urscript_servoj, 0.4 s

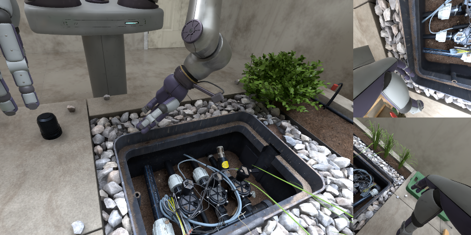R joints 6 35 101 107 -13 -124, 558 -239 816, 0 0 -100, 100 0 0, 106, tips 16 -12 136, 28 115 137, 6 116 138, -18 116 134. L joints -9 77 71 24 46 119, 531 -37 629, 19 -88 -44, 64 -23 74, 68, tips 17 -9 136, 26 -93 138, 5 -94 138, -11 -31 88. Camera 875 -184 967, -63 45 -63, 50 86 11
servoj([0.0971, 0.6083, 1.7697, 1.8689, -0.2264, -2.1701]) # right
rq_move(0) # right
set_thumb([0.016, -0.012, 0.136]) # right
set_index([0.028, 0.115, 0.137]) # right
set_middle([0.006, 0.116, 0.138]) # right
set_ring([-0.018, 0.116, 0.134]) # right
servoj([-0.1641, 1.3402, 1.2400, 0.4190, 0.8009, 2.0718]) # left
rq_move(91) # left
set_thumb([0.017, -0.009, 0.136]) # left
set_index([0.026, -0.093, 0.138]) # left
set_middle([0.005, -0.094, 0.138]) # left
set_ring([-0.011, -0.031, 0.088]) # left

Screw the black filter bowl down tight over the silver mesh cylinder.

servoj([-0.1783, 1.3668, 1.2852, 0.6829, 0.8318, 2.1152]) # left
rq_move(90) # left
set_index([0.026, -0.094, 0.138]) # left
